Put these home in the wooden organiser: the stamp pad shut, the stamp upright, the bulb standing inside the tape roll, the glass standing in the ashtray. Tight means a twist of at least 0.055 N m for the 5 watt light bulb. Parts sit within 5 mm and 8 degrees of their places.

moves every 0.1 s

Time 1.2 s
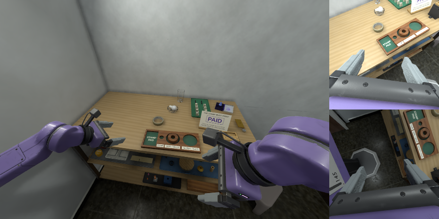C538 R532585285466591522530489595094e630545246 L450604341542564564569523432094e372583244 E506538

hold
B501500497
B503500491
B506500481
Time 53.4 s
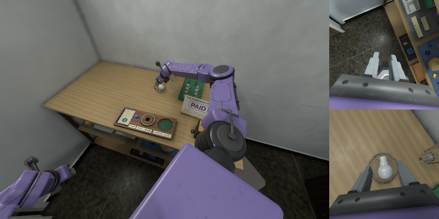C551 R495644438472583548567481572061e563572351 L402643277475591532579500561028e391566183 E449550

hold
hold
hold
R500508500500500500497
R500515500
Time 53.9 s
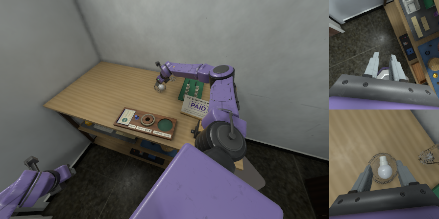C551 R495644438473583548567480572058e563572351 L402642277475591532579500561028e391566183 E449550

R501521500499500500497
R501521501
R502520502500500501497
R502517502
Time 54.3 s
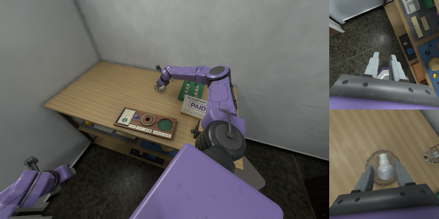C551 R495652438472583548567481572052e560574352 L402642277475591532579500561028e391566183 E449550

R502511501
R501506500500500500500
hold
R500500500
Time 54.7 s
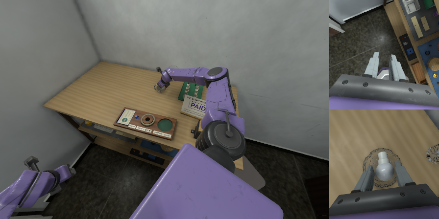C551 R496655439472583548567481572052e559575352 L402642277475591532579500561028e391566183 E449550

hold
R500499500500500500497
hold
R500500500500500500497
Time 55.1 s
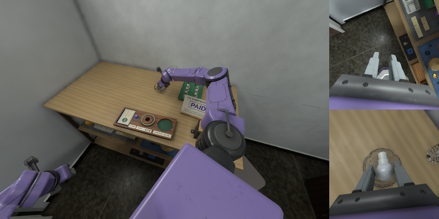C551 R496655439472583548567481572046e559575352 L402642277475591532579500561028e391566183 E449550

R500500500
R500500500500500500497
hold
R500500500500500500497
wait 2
R499489499
R497477496499499499500
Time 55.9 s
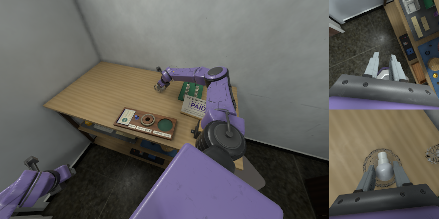C551 R496653439472583548567481572045e560575352 L402642277475591532579500561028e391566183 E449550

R494466486497493496500
R492463474493487492500
R492473463490480486500
R491485455488475482500
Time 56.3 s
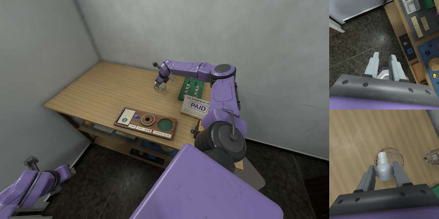C551 R493642430475589537553481583045e563571351 L402642277475591532579500561028e391566184 E449550

R491495452488472479500
R491498451489471478500
R492499451491471477500
R492499451493471477500
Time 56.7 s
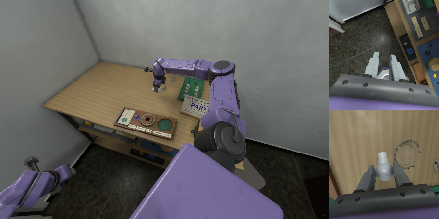C551 R491641414489597520517482597045e561568352 L402642277475591532579500561028e391566183 E449550

R493498452495471476500
R493497454497471476500
R493497455499471475500
R493497456501471475500e480487502
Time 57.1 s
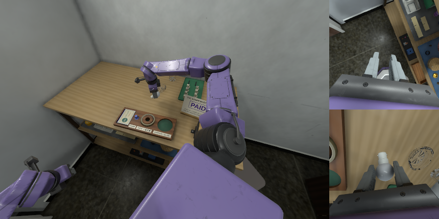C551 R488640398511598518479485597045e555563353 L402642277475591532579500561028e391566183 E449550

R493496457503471475500e477487502
R493496458505471476500e475485501
R492495459508471477500e472480499
R492495459510471478500
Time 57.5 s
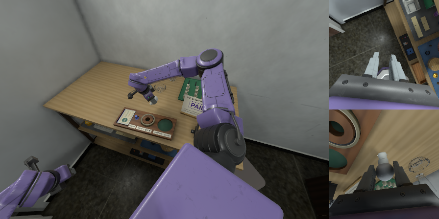C551 R486639384529590532444489582045e547558353 L402642277475591532579500561028e391566183 E449550

R490494460512471479500
R490494460513472480500
R489495461515472481500
R488495461516472483500
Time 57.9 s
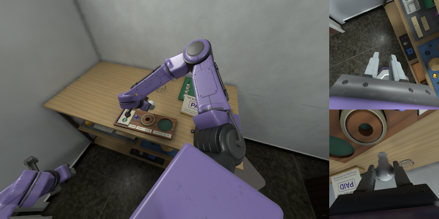C551 R482637370534575557418494556045e535550351 L402642277475591532579500561028e391566183 E449550

R487498462517472485500
R487502464517474487500
R490511472514480490500
R493517481509487494500
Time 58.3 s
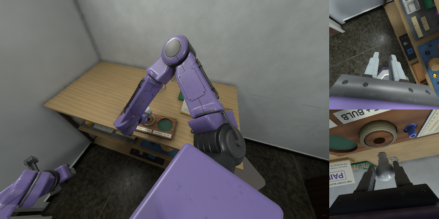C551 R478638359524558578405499530045e517545345 L402642277475591532579500561028e391565184 E449550

R496515490504493497500
R499509496
hold
hold
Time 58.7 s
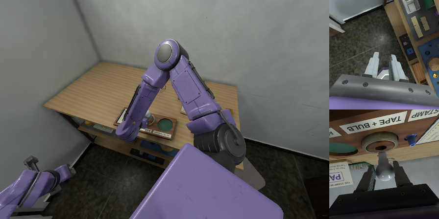C551 R477641357522556580403500526045e511547343 L402642277475591532579500561028e391566183 E449550

hold
hold
R500505500
R500511499
R500516499
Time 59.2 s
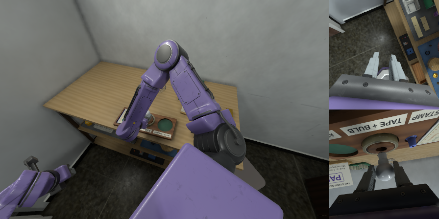C551 R478643357522556580403500526045e510548344 L402642277475591532579500561028e391566183 E449550

R500519499
R500520500
R500519500
R500512500
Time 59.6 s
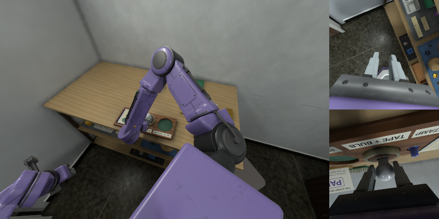C551 R477649357522556580403500526045e507553344 L402642277475591532579500561028e391565183 E449550

R500506499
hold
hold
R500501500499500500500
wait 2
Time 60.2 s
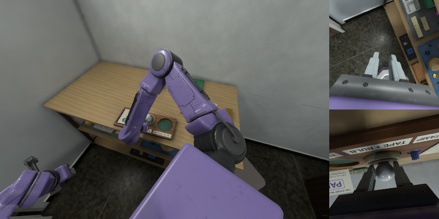C551 R477651357522556580403500526045e507554344 L402642277475591532579500561028e391566184 E449550

R500501500500500500511
hold
hold
hold
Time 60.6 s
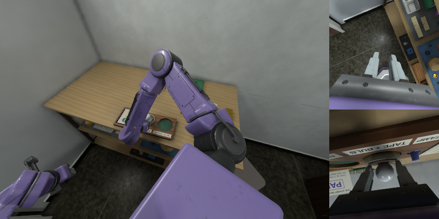C551 R477651357522556580403500526056e507554344 L402642277475591532579500561028e391566183 E449550

hold
hold
R498489494
R497476489e505485498
R498458489498503500500
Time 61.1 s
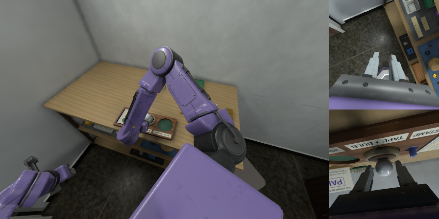C551 R477647354522556580403500526056e507552343 L402642277475591532579500561028e391566183 E449550

R502448496496508500497
R509456510492518501500
R516473523488528502497
R519490531486534504500
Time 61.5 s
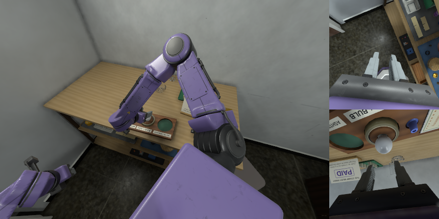C551 R480633359537564567412502547050e517544345 L402642277475591532579500561028e391566184 E449550

R520498533485536506497
R519502532485537507500
R518503531486537509500
R517505531488537510500
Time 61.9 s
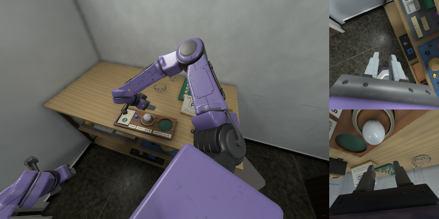C551 R486634369554577534439507579047e528548350 L402642277475591532579500561028e391566184 E449550

R516505532489536512495
R514506532490536513500
R513505533492536514497
R512505533493537515500
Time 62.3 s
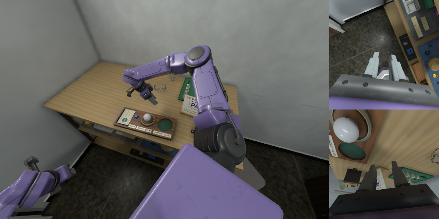C551 R491636380548587501477511597039e536555352 L402642277475591532579500561028e391566183 E449550

R512505534495537516500
R511505535497536516500
R510505536499536516495
R510505537500536517500
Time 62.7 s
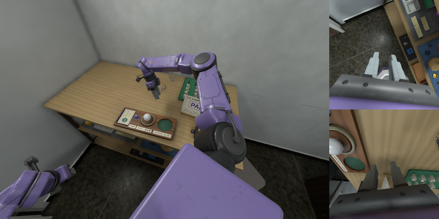C551 R494637392527594481518515597034e543561354 L402642277475591532579500561028e391566183 E449550

R509504538502536517497
R510504539504536516500
R509504540506537516500
R510504541507537515500
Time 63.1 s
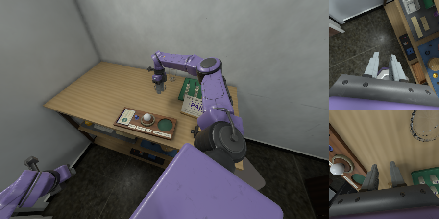C551 R497639406499598479554518582031e549566354 L402642277475591532579500561028e391566183 E449550

R510503542509537515500
R511503543511536513500
R511503543512536512500
R512502544513536511500
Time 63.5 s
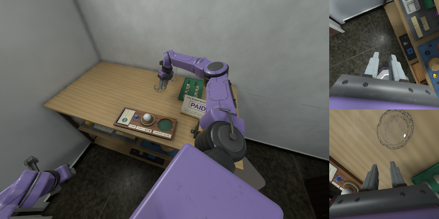C551 R501640421478597496581521554031e556570353 L402642277475591532579500561028e391566183 E449550

R512502545514537510500
R513503545515536508500
R513505542515534506500
R511511534513528504500
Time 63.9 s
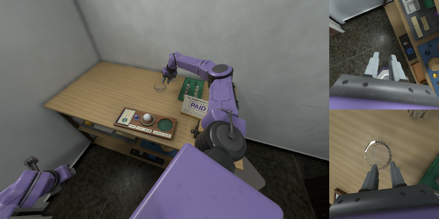C551 R506641436473594523595523520031e561572352 L402642277475591532579500561028e391566183 E449550

R508516524510520502500
R504514513506511501500
R501508506
hold
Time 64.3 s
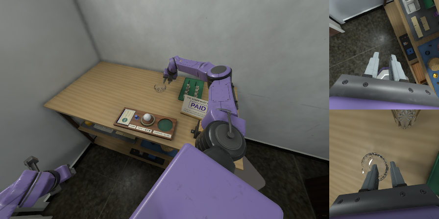C551 R508646441475591532597523508031e561573352 L402642277475591532579500561028e391566183 E449550

hold
hold
R498509499500500499492
R497517499500500499487
R496524499
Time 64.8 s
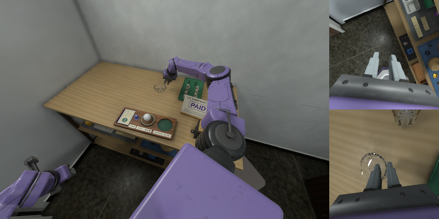C551 R507648441476591532597523508018e560574352 L402642277475591532579500561028e391566184 E449550

R495524499
R495522499
R496519499
R497512499
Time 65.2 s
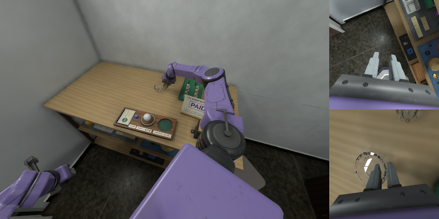C551 R505656440476592532597523508018e556576353 L402642277475591532579500561028e391566183 E449550

R499506500
hold
hold
hold
R500499500500500500482
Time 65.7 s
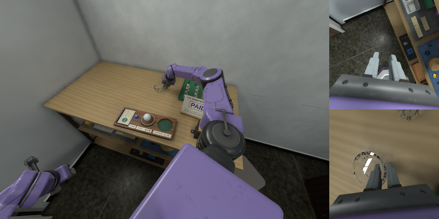C551 R505657440476591533597523508018e556577353 L402642277475591532579500561028e391566183 E449550

hold
hold
hold
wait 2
R500489497500500501500
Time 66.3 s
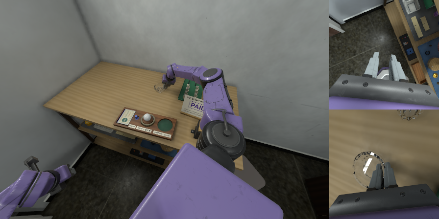C551 R505657440476592532597522508009e556577353 L402642277475591532579500561028e391566183 E449550

R500478492500498502500
R501466478500495502500
R503461462500492501500
R504461449500490501500
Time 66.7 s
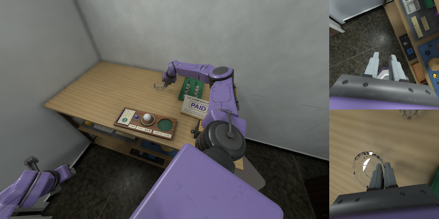C551 R506648434474591532596524513009e565573350 L402643277475591532579500561028e391566183 E449550

R505464443499488500500
R505467440499487500500
R505471438499486500500
R505477435499486500500e541513468
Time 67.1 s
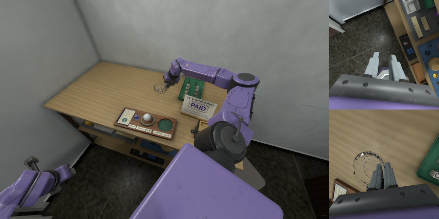C551 R507637415469591527594523527009e583576341 L402643277475591532579500561028e391566183 E449550

R506484433499485500500e538510466
R506492431499485500500
R506496431499485500500
R506499430499485500500
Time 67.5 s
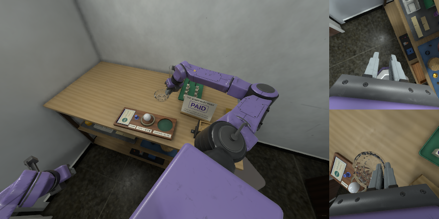C551 R509633392465591522588523542009e595579329 L402642277475591532579500561028e391566183 E449550

R506501430499484500500
R506506431499484500500
R506513433499485500500
R506527444499488500500
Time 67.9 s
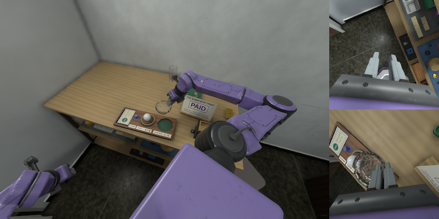C551 R512634369462591515579523557009e604582316 L402642277475591532579500561028e391566183 E449550

R505539456499491500500
R503542473499494500500
R502537486
R501523495
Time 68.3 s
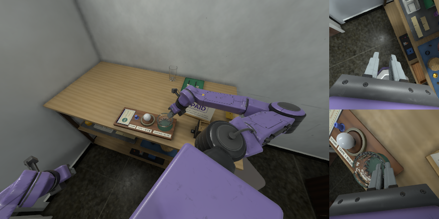C551 R513647357461591511574523563009e606583311 L402642277475591532579500561028e391566183 E449550

hold
hold
hold
R499504500500498500500
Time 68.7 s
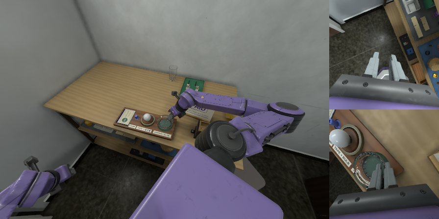C551 R513650357461592511573523564009e606583311 L402642277475591532579500561028e391566183 E449550

R498510501501496500500
R498514501
R499515501
R500510500
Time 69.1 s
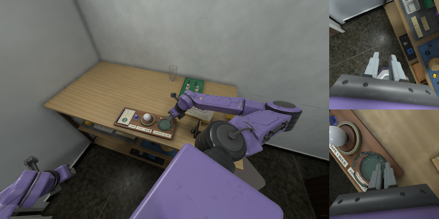C551 R513654357461592510571523566009e606583313 L402642277475591532579500561028e391566183 E449550

R500505500
hold
hold
R500500500500500500510
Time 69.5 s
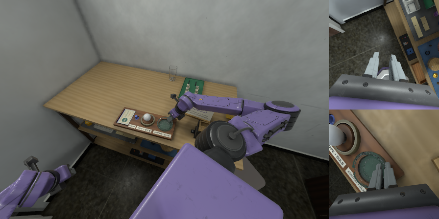C551 R513656357461591511571523566009e605583313 L402642277475591532579500561028e391566183 E449550

R500500500500500500506
hold
hold
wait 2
R504490499
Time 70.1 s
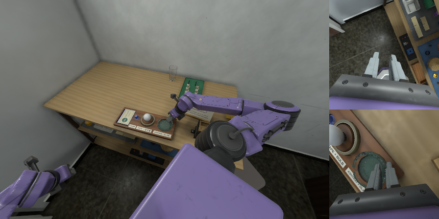C551 R513656358461591511571523566015e605583313 L402642277475591532579500561028e391566183 E449550

R507479498
R508462501
R506450505
R503443513e501494499
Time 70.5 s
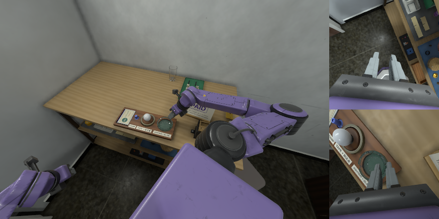C551 R515647358461591511571523566015e607582309 L402642277475591532579500561028e391566183 E449550

R500442518e498494507
R498443523e495493515
R498445525
R498454522500500501500
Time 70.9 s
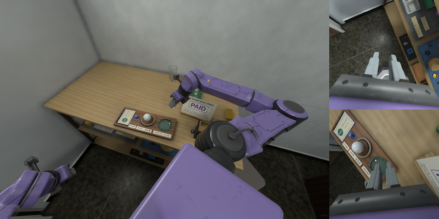C551 R515626365461591511571523566015e606580312 L402643277475591532579500561028e391566183 E449550

R498465517
R498479510
hold
R500497502
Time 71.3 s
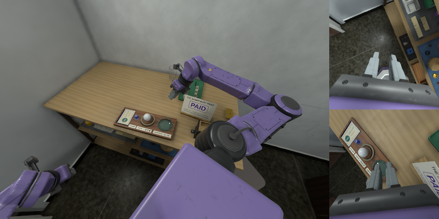C551 R514616369460591511571523566015e604580316 L402642277475591532579500561028e391566183 E449550

hold
hold
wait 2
B501500501
B510500504
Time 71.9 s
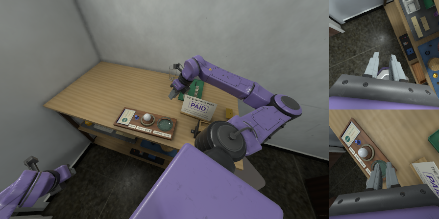C551 R514616370460591511571523566015e604580316 L402642277475591532579500561028e391566184 E449550

B525500509
B540500514
B549501517
B549501518
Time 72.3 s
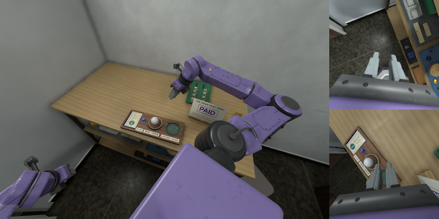C551 R514616369460591511571523566015e604580316 L402642277475591532579500561028e391566183 E449551

B541501514
B526500508
B513500502
B514500496
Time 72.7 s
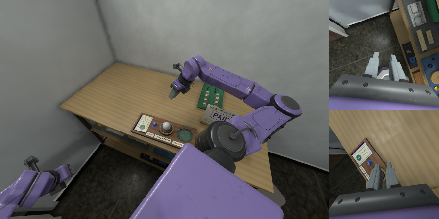C551 R515617369461591510571523566015e605580316 L402643277475591532579500561028e392566183 E449550

B527500491
B542500487
B549499486
B546499487
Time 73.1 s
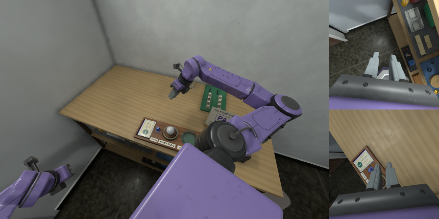C551 R515616369460591511571523567015e605580316 L402643277475591532579500561028e391566183 E449551

B534500491
B517500497
hold
hold
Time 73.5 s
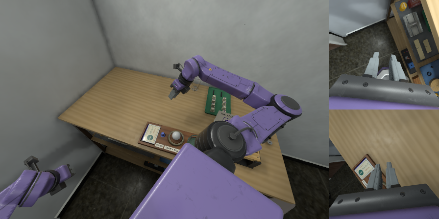C551 R515617369460591511571523566015e605580316 L402643277475591532579500561028e391566183 E449550

hold
hold
hold
hold
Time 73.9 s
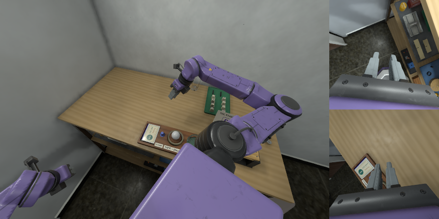C551 R515617369460591511571523566015e605580316 L402643277475591532579500561028e391566183 E449550

hold
hold
hold
R506500509501504499507
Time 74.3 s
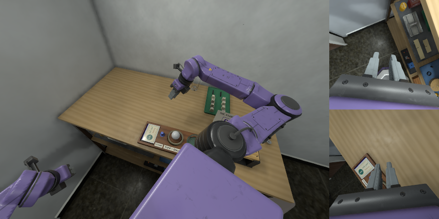C551 R514616370460591511571523566015e604580316 L402642277475591532579500561028e391566183 E449550

R513499519502508499520
R523499533503514498500
R530499542503518498514
R536500550504521497500
